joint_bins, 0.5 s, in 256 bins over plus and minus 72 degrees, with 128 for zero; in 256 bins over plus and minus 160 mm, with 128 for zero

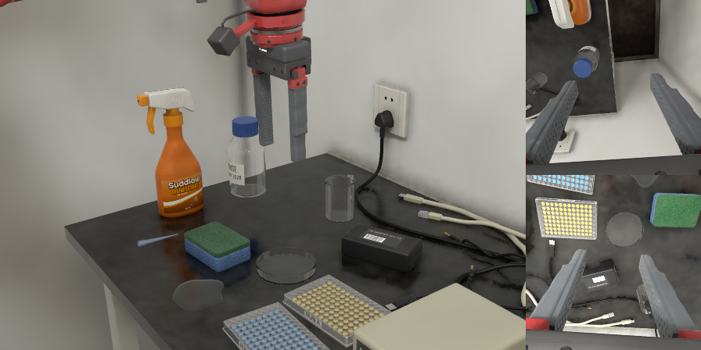R joints 80 28 -37 4 -3 -34 -10, 612 -388 215, 5 4 -100, -3 100 4, 58. L joints -10 35 -3 4 2 -40 16, 699 15 363, 0 0 -100, 1 100 0, 80. Torso joints 763. Camera 158 -1050 501, 50 78 -38, 83 -55 -4

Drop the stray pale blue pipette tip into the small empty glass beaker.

112 111 128 143 74 119 103 159 136 132 123 122 133 133 131 255 128
